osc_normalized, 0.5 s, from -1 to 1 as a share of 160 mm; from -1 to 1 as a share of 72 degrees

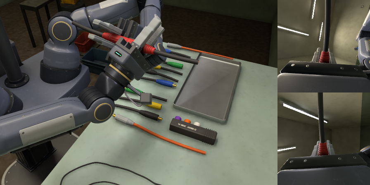R 518 107 381, 20 79 58, -3 59 -80, 21. L 423 12 385, -18 -76 63, 2 -64 -77, 21. Camera 776 -342 640, -42 62 -66, 82 57 1

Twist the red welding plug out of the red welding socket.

[0.001, -0.030, 0.000, -0.010, 0.004, 0.004, 1.00, -0.002, 0.030, -0.005, 0.012, 0.001, 0.000, 1.00]
